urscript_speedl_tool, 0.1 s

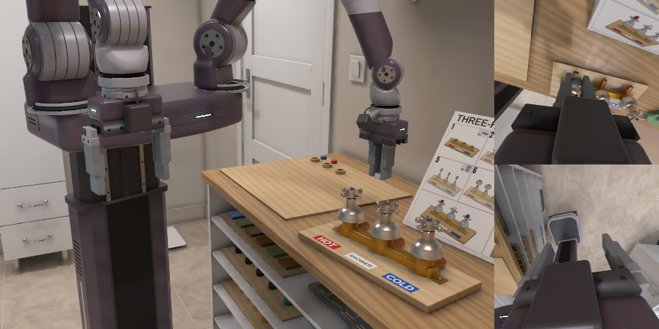R -174 231 707, 0 100 0, -77 0 -64, 94. L 298 342 1075, 0 100 2, 59 1 -80, 21. Base. Camera 491, 0 29 96, 100 1 0

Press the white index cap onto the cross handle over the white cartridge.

speedl(in_tool([0.000, 0.000, 0.000, 0.00, 0.00, 0.00]), a=5) # right
rq_move(0) # right
speedl(in_tool([-0.175, 0.173, -0.022, 0.02, 0.03, 0.13]), a=5) # left
rq_move(254) # left
set_base([0.000, 0.000, 0.00])
